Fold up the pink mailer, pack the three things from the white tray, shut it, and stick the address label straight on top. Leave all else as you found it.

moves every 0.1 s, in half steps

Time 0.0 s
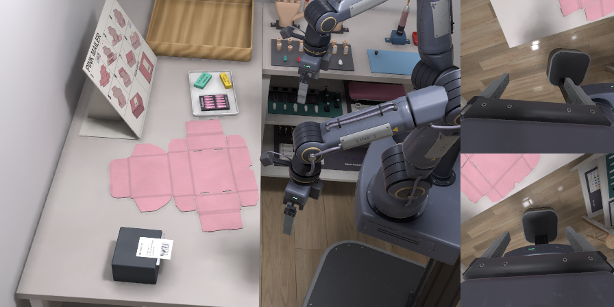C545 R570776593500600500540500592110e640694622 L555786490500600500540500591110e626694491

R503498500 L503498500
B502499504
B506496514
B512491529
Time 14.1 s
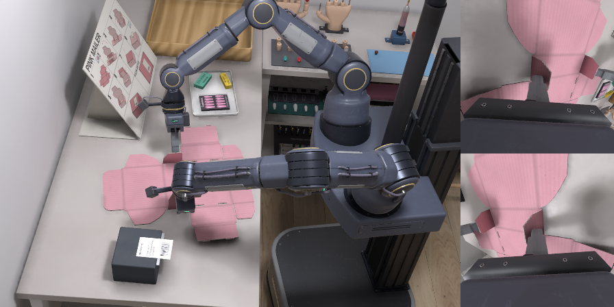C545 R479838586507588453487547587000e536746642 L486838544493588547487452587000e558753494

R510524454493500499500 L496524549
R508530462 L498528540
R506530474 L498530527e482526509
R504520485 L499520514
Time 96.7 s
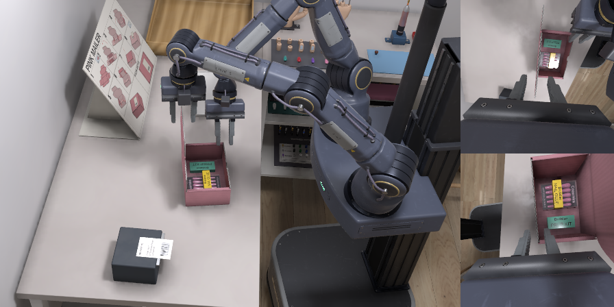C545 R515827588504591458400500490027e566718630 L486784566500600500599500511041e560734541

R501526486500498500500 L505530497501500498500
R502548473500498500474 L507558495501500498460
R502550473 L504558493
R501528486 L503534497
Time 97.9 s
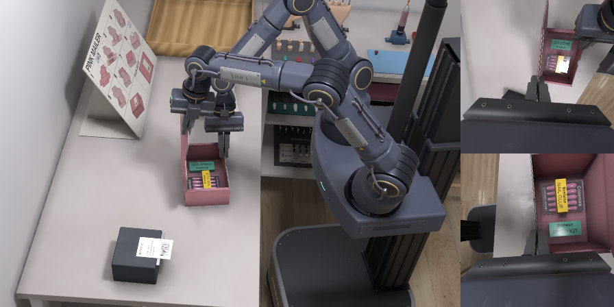C545 R515835584504591458401500489003e559722627 L487794565480598498597520511002e569725537

L506502499496500540500e561454498
L506504499496500540500
L506504499496500540500
L504504498495500537540
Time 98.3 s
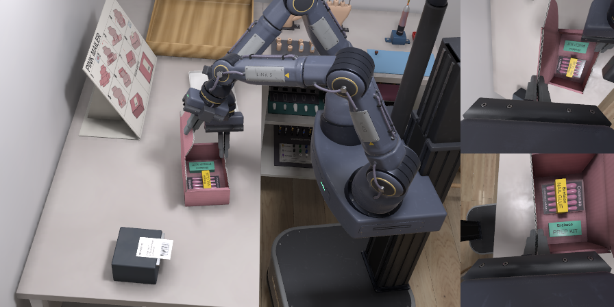C545 R515835584504591458401500489003e559722627 L489795565457590495590543510002e581717536

L501504498497500526540
L498502499498500512540
L498500499499500502540
L501498498500500500540
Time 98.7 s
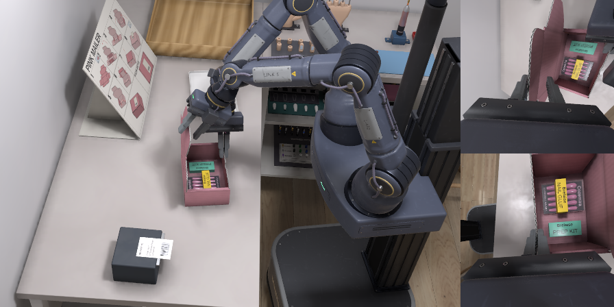C545 R515835584505591458401500489003e559722627 L488796565447585494584553509037e584715537

L503496500500500500536
hold
hold
hold
hold
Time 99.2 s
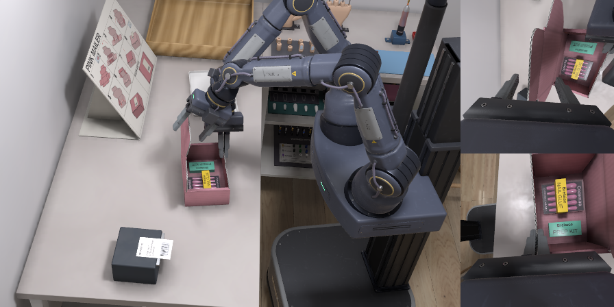C545 R515835584505591458401500489003e559722627 L489795565448585494584553509073e585715537

L500500500500500497500
L500498500501500486500
L498500499503500471500
L491506498504500467500
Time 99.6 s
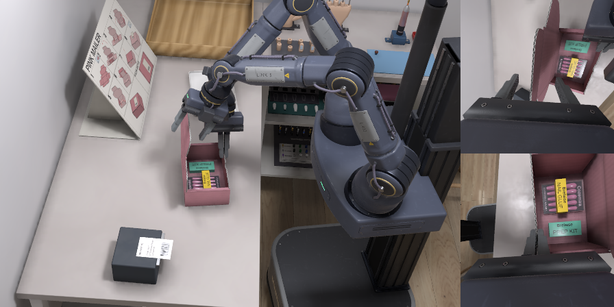C545 R515835584504591458401500489003e559722627 L488795565459591495591541510073e581717536

L483516499504500467500
L477526497503500468500
L474532497503500468500
L474534497503500471500
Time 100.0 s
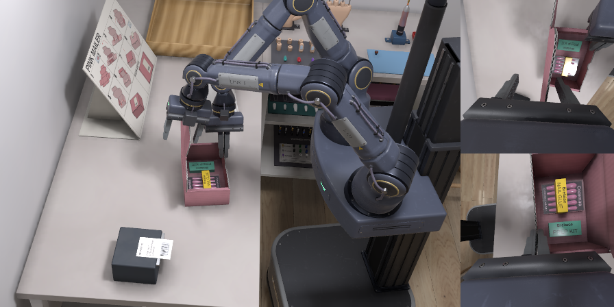C545 R515835584504591458401500489003e559722627 L484800565478598497597522510073e567726538

L476536498504500473500
L486534499503500477500
L501528498501500486500
R504506498 L520522501
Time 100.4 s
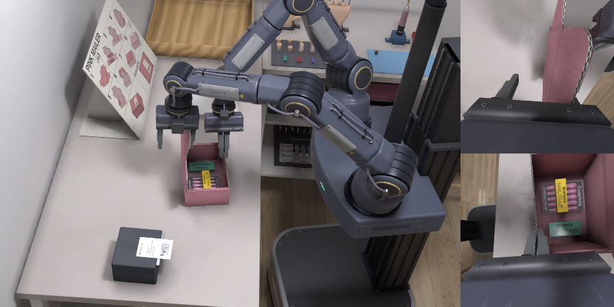C545 R515835584504591458401500489003e559722627 L481808564495600499599505511073e557737539

L530520501
L534526502
L532534503
L526542500
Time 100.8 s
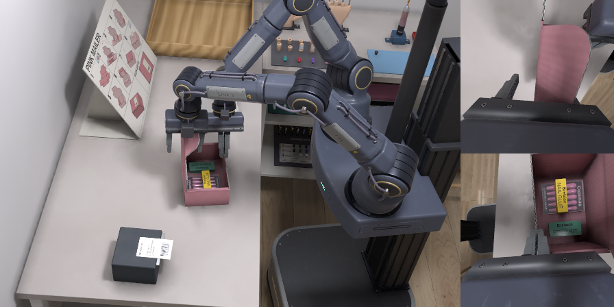C545 R515835584504591458401500489003e559722627 L487812565495600499599505511073e560733538

L518546500499500507500
L506542499499500514500
L496534499497500523500
L484524497497500532500
